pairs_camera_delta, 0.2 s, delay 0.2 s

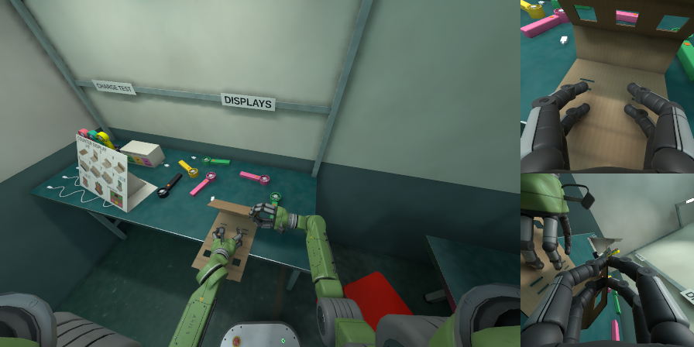R -31 165 727, -98 -18 11, 13 -93 -33, 0, tips 18 -6 145, 18 6 146, -18 5 145, -18 -7 146. L -137 268 780, 4 -19 98, 100 3 -3, 56, tips 18 36 147, 18 -36 147, -18 -35 147, -18 35 146. Base. Camera 768, 0 -71 -70

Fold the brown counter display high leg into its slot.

R: position x=-8 y=+45 z=+2 rotation rx=+29.0 ry=+9.4 rz=-11.9 thumb thumb_x=+0 thumb_y=+28 thumb_z=-19 index index_x=+0 index_y=-43 index_z=-35 middle middle_x=+0 middle_y=-41 middle_z=-34 ring ring_x=+0 ring_y=+43 ring_z=-34 | L: position x=-2 y=+13 z=+9 rotation rx=-1.3 ry=-0.1 rz=-0.1 grip=+1 thumb thumb_x=+0 thumb_y=+0 thumb_z=+0 index index_x=+0 index_y=+0 index_z=+0 middle middle_x=+0 middle_y=-5 middle_z=+2 ring ring_x=+0 ring_y=+7 ring_z=+1 | base forward=+0 left=+0 turn_left=+0.0
